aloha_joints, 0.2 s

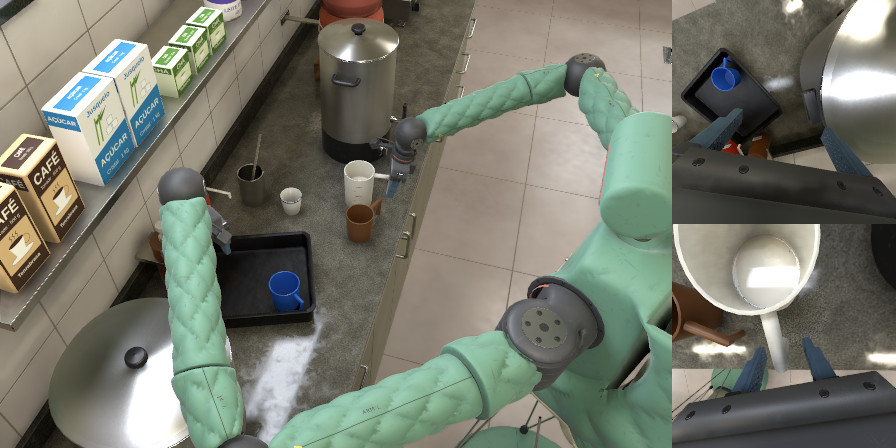R joints 87 43 -100 109 -101 68 26, 757 -117 974, 15 14 -98, 68 -74 0, 51. L joints 97 78 -79 107 96 -106 30, 665 557 1262, 0 0 -100, 0 100 0, 110. Torso joints 759. Camera -119 886 2257, 50 -45 -74, -67 -74 0
[1.693, 1.353, -1.387, 1.860, 1.682, -1.850, 0.525, 1.00, 1.521, 0.750, -1.749, 1.904, -1.771, 1.193, 0.452, 0.46, 0.759]

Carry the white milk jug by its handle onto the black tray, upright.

[1.694, 1.354, -1.386, 1.861, 1.683, -1.851, 0.525, 1.00, 1.500, 0.740, -1.753, 1.890, -1.793, 1.178, 0.454, 0.46, 0.759]
